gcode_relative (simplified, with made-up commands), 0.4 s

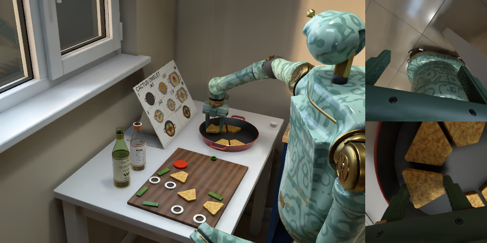R 318 -682 800, 0 -1 -100, -93 36 0, 55. L 377 165 709, 0 0 -100, 0 -100 0, 110. Base. Camera 442 931 1662, 1 -89 -46, -100 -4 4

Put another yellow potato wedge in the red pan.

T1 G91 G1 X-0.9 Y-1.7 Z-19.8 A0.2 B0.1 C0.5 S70.3
